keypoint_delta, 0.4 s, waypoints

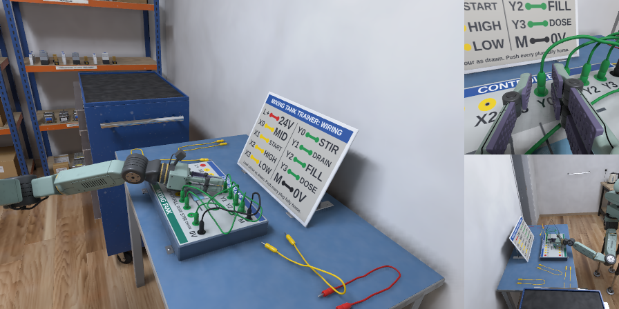R -20 476 794, 97 19 11, 12 -1 -99, 25. Base. Camera 560, 3 43 90, 100 -6 0

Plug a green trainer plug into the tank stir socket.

R477435497475561507470579508 B500500500
